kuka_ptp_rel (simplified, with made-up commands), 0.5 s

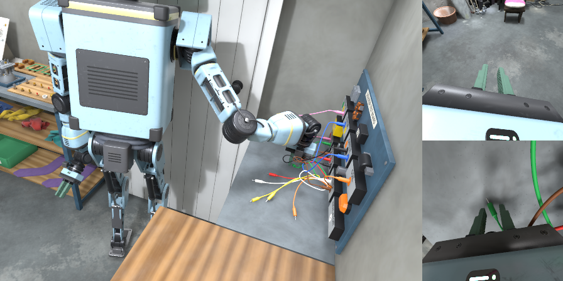R joints -40 31 67 83 59 -83 -41, -32 -724 826, 8 -3 -100, -30 -95 0, 29. L joints 19 14 -117 28 92 -58 0, -120 326 504, -80 26 -55, 42 89 -20, 22. Torso joints 510. Base. Camera -1047 -377 1598, 82 2 -58, 10 -99 11

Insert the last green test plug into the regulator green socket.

R: PTP_REL {A1 0.01, A2 0.06, A3 -0.01, A4 -0.08, A5 0.01, A6 -0.01, A7 -0.04}
R: GRIP(0.3)
